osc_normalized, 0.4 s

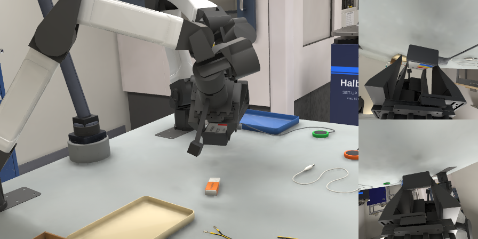R 315 104 73, -36 62 -70, -89 -46 5, 52. L 287 152 78, 28 -63 -73, 88 47 -7, 75. Camera 910 -679 392, -64 72 -27, 76 65 -7

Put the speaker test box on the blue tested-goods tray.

[0.008, -0.005, -0.002, -0.004, -0.007, -0.004, -0.10, 0.014, -0.009, -0.028, -0.002, -0.004, 0.002, -1.00]
